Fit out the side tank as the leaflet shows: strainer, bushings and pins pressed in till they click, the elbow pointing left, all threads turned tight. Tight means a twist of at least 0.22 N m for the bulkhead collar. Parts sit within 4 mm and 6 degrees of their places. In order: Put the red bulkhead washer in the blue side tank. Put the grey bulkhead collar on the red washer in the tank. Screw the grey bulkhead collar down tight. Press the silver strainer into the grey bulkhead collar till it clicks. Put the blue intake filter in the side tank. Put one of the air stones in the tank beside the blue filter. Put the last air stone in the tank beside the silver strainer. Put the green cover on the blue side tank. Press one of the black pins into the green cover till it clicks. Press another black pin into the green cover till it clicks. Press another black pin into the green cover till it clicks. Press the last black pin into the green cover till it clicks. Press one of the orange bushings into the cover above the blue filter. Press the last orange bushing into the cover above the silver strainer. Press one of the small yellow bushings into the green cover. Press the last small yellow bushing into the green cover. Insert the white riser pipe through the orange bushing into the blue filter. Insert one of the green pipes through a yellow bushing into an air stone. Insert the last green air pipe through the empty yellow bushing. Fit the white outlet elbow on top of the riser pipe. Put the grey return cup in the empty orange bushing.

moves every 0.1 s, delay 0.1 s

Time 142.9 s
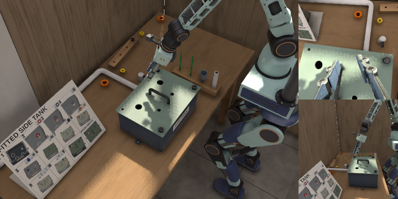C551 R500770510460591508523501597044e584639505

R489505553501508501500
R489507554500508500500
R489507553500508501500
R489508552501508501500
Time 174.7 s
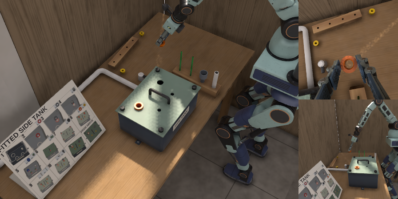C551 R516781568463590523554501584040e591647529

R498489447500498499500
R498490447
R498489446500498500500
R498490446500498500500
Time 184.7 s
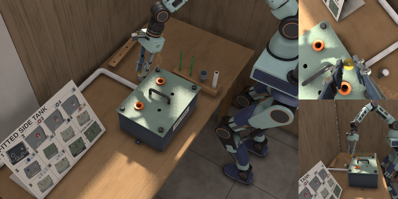C551 R494768507472594479440500580026e584657547

R525492452500494499500
R525499452499494499500
R523509455499494500500
R521517460500494500500
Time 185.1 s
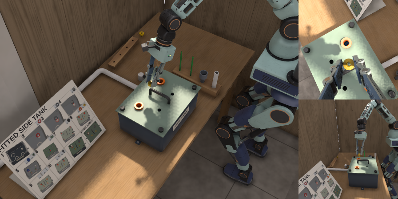C551 R506765484475594476432501573026e587651537

R516518471500496500500
R510515481500498500500
R505508491
R501503498
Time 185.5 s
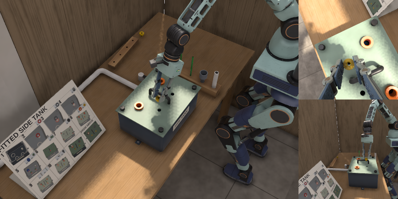C551 R512771473476594475429500570026e585652531

hold
hold
hold
hold
R500511500
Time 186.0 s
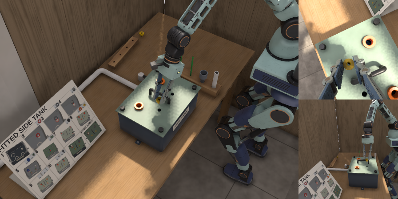C551 R512772472476594475428500570026e585653531

R500522499
R500526499
R500523500
R501519501
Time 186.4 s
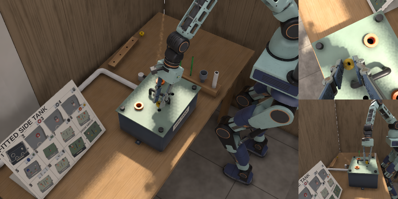C551 R512779472476594475428501570026e582656530

R500515500
R500512500
R500512500
R500512500
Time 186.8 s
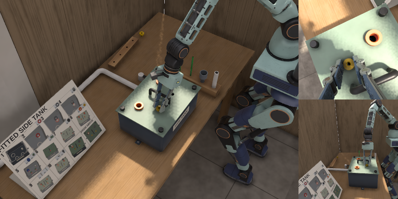C551 R512787472476594475428500570026e578660528

R501513500
R501514500
R501513501500499499500
hold
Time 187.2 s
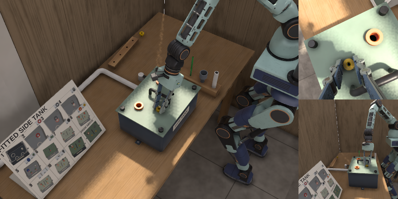C551 R512788472475593475429500570027e578660527

hold
R500504500
R500498500
R500497500
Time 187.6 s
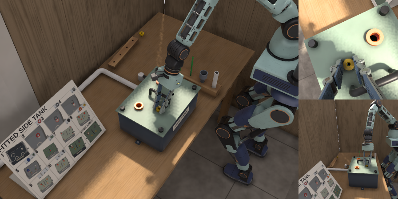C551 R512788472476593474428501569026e578660528

hold
R500497500
hold
R500497500500500500514
hold
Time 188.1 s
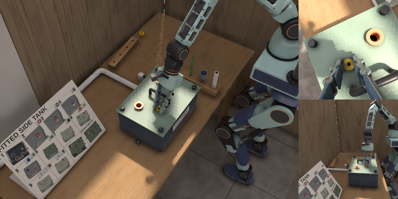C551 R512788472476594475428501569027e578660528

hold
hold
hold
hold
hold
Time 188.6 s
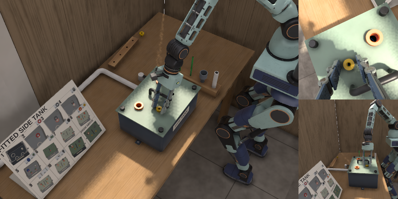C551 R512787472476594474428501569041e578660528

R500488501
R500474503500501500500
R499465511500502500500
R498467520500504500509
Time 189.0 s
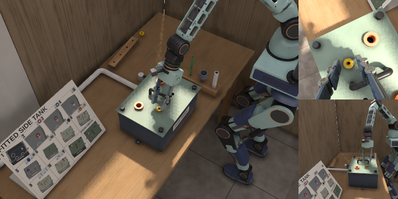C551 R512780473476594475429500570041e581657530

R495473535500507500500
R494480545499510500500
R492489551499511500500
R492496554499511500500
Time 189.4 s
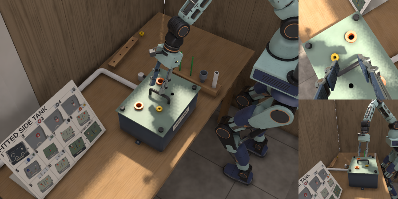C551 R509769492472593478439501579050e590649540

R492502554500511501500
R492504553500511501500
R493507553500511501500
R493509554500511501500
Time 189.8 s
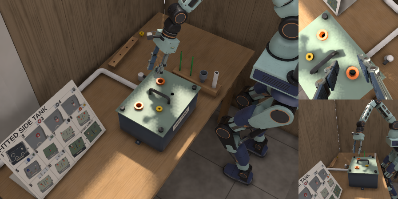C551 R506770512468593481451501587050e593649546

R493510554500511501500
R493511553500511500500
R493512553500511501500
R493513552500511501500
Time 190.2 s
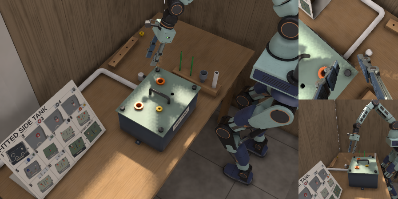C551 R503775538464592487468501595050e594652557

R493514553500511501500
R493515552500511501500
R493515552500511501500
R493515551501511501500
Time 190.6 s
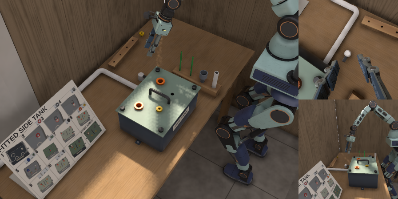C551 R499781561461592492484501599050e592659565

R493516551501511501500
R493517551500511501500
R493517551500511501500
R493517552501511501500
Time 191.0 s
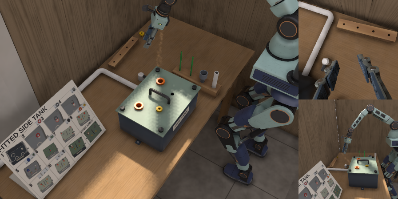C551 R496789584460592499500501600050e590667573

R493518550501511502500
R494518550501511502500
R494518551501511501500
R493518551501510501500
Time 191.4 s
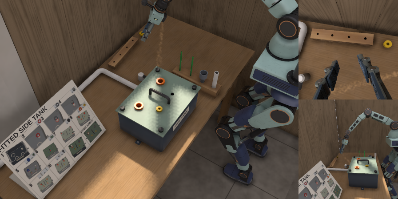C551 R493796606459591506517501599050e587678579

R493519550501510502500
R494520551501511501500
R494519549501511501500
R493518544501510501500
